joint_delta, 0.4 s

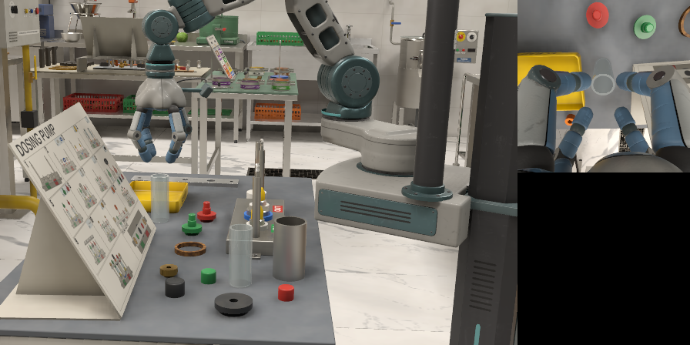R joints 27 -71 26 94 -1 60 -28, 501 218 152, 0 1 -100, 29 96 1, 49, tips 0 -34 158, 34 0 158, 0 34 158, -34 0 158. Torso joints 594. Base. Camera -407 1343 463, 49 -84 -24, -86 -51 3

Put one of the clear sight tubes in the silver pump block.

R500496504505509487496499t500500500i500500500m500501500r500500500 B500500500
